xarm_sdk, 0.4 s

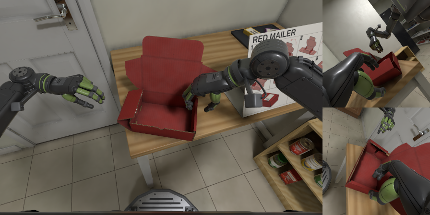R 386 -120 933, 0 0 -100, 31 95 0, 35, tips 15 23 124, 24 73 125, 6 74 125, -10 40 66, -21 40 59. L 427 231 902, -6 -67 -74, 9 74 -67, 57, tips 14 -11 124, 24 -82 125, 7 -83 126, -10 -40 66, -21 -39 59. Base. Head 0 54. Camera 95 1 1333, 59 0 -81, 0 -100 0
right.set_servo_cartesian([386.0, -119.7, 932.8, -179.8, 0.3, 161.7])
right.set_gripper_position(314)
right.move_thumb(15.1, 23.4, 123.8)
right.move_index(23.7, 73.2, 125.2)
right.move_middle(6.3, 74.4, 125.1)
right.move_ring(-10.2, 39.8, 65.9)
right.move_little(-21.1, 39.5, 59.3)
left.set_servo_cartesian([427.5, 231.3, 902.1, -137.8, 0.6, 173.9])
left.set_gripper_position(503)
left.move_thumb(14.5, -10.9, 124.2)
left.move_index(23.8, -82.4, 125.2)
left.move_middle(6.6, -83.0, 125.5)
left.move_ring(-9.9, -40.4, 66.2)
left.move_little(-21.0, -39.4, 59.4)
base.move(0.0, 0.0, 0.0)
head.move(0.0, 54.1)

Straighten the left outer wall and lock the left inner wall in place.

right.set_servo_cartesian([389.2, -118.6, 874.9, -177.6, 0.0, 169.9])
right.set_gripper_position(238)
right.move_thumb(15.2, 26.9, 124.0)
right.move_index(23.7, 68.6, 125.2)
right.move_middle(6.3, 69.6, 124.5)
right.move_ring(-10.3, 40.0, 66.2)
right.move_little(-21.0, 39.7, 58.7)
left.set_servo_cartesian([430.6, 194.6, 886.6, -123.9, 1.0, 173.3])
left.set_gripper_position(522)
left.move_thumb(15.0, -10.3, 124.2)
left.move_index(23.7, -83.6, 125.2)
left.move_middle(6.6, -83.2, 125.6)
left.move_ring(-10.7, -41.2, 66.7)
left.move_little(-20.8, -39.5, 59.1)
base.move(-0.1, -0.3, 0.0)
